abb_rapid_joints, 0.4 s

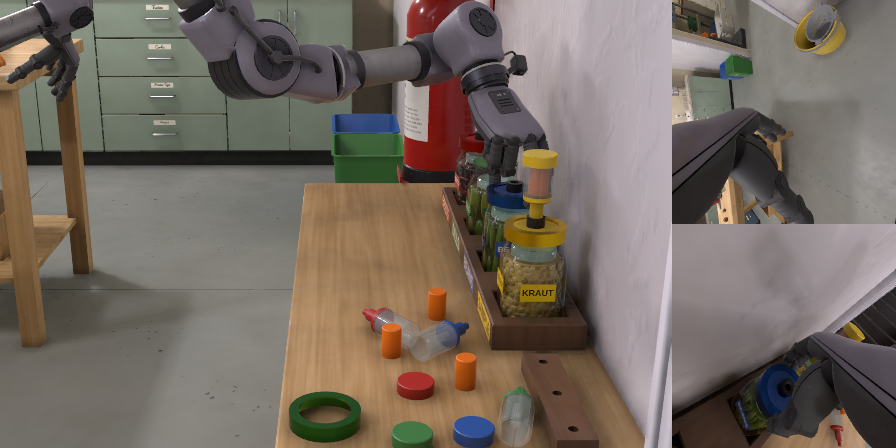R joints 28 13 62 -25 -96 98, 516 -491 137, 2 0 -100, -27 -96 -1, 65, tips 9 7 124, 24 86 125, 5 88 125, -12 42 56, -28 39 51. L joints -16 15 124 -20 -101 -1, 274 436 180, -48 48 -73, -88 -29 39, 96, tips 15 12 123, 26 -105 124, 5 -106 125, -16 -106 122, -40 -102 103. Torso joints 738. Base. Camera -479 -1228 507, 63 70 -33, 74 -67 0
T_ROB_R: MoveAbsJ [28.3,12.8,62.1,-25.1,-95.9,97.8], vmax, fine, tool0;
T_ROB_R: g_MoveTo 64.6;
T_ROB_R: Set_thumb [9.0,7.2,123.9];
T_ROB_R: Set_index [24.0,85.8,125.3];
T_ROB_R: Set_middle [5.0,87.8,125.2];
T_ROB_R: Set_ring [-11.7,41.6,56.0];
T_ROB_R: Set_little [-27.5,39.1,51.1];
T_ROB_L: MoveAbsJ [-15.9,15.1,124.4,-20.3,-101.2,-1.1], vmax, fine, tool0;
T_ROB_L: g_MoveTo 96.0;
T_ROB_L: Set_thumb [15.0,12.0,123.1];
T_ROB_L: Set_index [25.9,-105.4,124.4];
T_ROB_L: Set_middle [5.0,-106.2,125.3];
T_ROB_L: Set_ring [-16.1,-106.4,121.7];
T_ROB_L: Set_little [-39.7,-102.0,103.2];
Set_torso [738.2];
Set_base [0.0,0.0,0.0];

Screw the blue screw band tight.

T_ROB_R: MoveAbsJ [33.4,12.4,54.2,-24.5,-100.7,108.2], vmax, fine, tool0;
T_ROB_R: g_MoveTo 49.8;
T_ROB_R: Set_thumb [21.8,47.6,115.8];
T_ROB_R: Set_index [23.1,68.4,123.4];
T_ROB_R: Set_middle [5.0,65.4,120.2];
T_ROB_R: Set_ring [-11.7,42.8,55.9];
T_ROB_R: Set_little [-27.5,39.9,51.0];
T_ROB_L: MoveAbsJ [-16.0,15.3,124.5,-20.1,-101.3,-1.0], vmax, fine, tool0;
Set_base [0.1,0.2,0.0];
